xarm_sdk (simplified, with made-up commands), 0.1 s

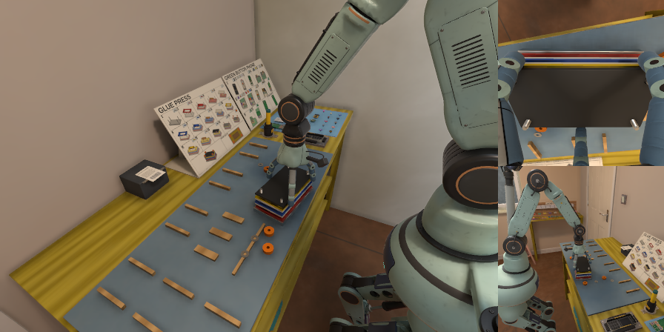R 351 -22 91, 0 0 -100, 62 78 0, 142, tips 0 -79 147, 69 40 147, -70 41 146. Base. Camera 160 536 575, 43 -70 -58, -87 -49 -5
arm.set_servo_cartesian([350.6, -21.6, 91.0, 179.9, -0.3, 141.4])
arm.set_gripper_position(850)
arm.move_thumb(0.0, -79.1, 147.2)
arm.move_index(69.2, 40.2, 147.0)
arm.move_middle(-70.2, 40.5, 146.4)
base.move(0.0, 0.0, 0.0)

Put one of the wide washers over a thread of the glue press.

arm.set_servo_cartesian([350.7, -21.6, 90.9, 179.9, -0.3, 141.3])
arm.move_thumb(0.0, -81.7, 146.5)
arm.move_index(70.0, 40.8, 146.7)
arm.move_middle(-70.9, 41.2, 146.1)
